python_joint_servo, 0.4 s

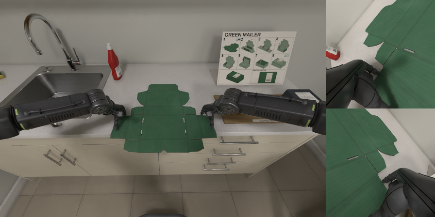R joints 85 53 -106 103 61 -51 47, 531 -210 927, -16 -5 -99, 95 26 -17, 61, tips 13 -11 103, 13 89 104, 5 37 62, -8 34 55, -18 33 51. L joints 79 53 -98 105 58 -56 50, 528 204 927, -16 4 -99, -96 22 17, 61, tips 13 11 103, 12 -88 104, 5 -37 62, -9 -33 55, -18 -32 51. Torso joints 780. Base. Head 0 48. Camera 132 0 1449, 67 0 -74, 0 -100 0
right.servo_j([1.483, 0.926, -1.847, 1.803, 1.068, -0.884, 0.818])
right.gripper.move(0.061)
right.move_thumb(0.013, -0.011, 0.103)
right.move_index(0.013, 0.089, 0.104)
right.move_middle(0.005, 0.037, 0.062)
right.move_ring(-0.008, 0.034, 0.055)
right.move_little(-0.018, 0.033, 0.051)
left.servo_j([1.382, 0.923, -1.716, 1.824, 1.004, -0.978, 0.867])
left.gripper.move(0.061)
left.move_thumb(0.013, 0.011, 0.103)
left.move_index(0.012, -0.088, 0.104)
left.move_middle(0.005, -0.037, 0.062)
left.move_ring(-0.009, -0.033, 0.055)
left.move_little(-0.018, -0.032, 0.051)
torso.move(0.780)
base.move(0.000, 0.000, 0.000)
head.move(0.000, 0.832)

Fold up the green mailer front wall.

right.servo_j([1.483, 0.923, -1.850, 1.798, 1.083, -0.888, 0.809])
right.gripper.move(0.059)
right.move_thumb(0.013, -0.010, 0.103)
right.move_index(0.014, 0.085, 0.106)
left.servo_j([1.379, 0.937, -1.715, 1.851, 1.003, -0.989, 0.875])
left.gripper.move(0.059)
left.move_thumb(0.013, 0.010, 0.103)
left.move_index(0.013, -0.086, 0.105)
left.move_ring(-0.009, -0.034, 0.055)
left.move_little(-0.017, -0.032, 0.051)
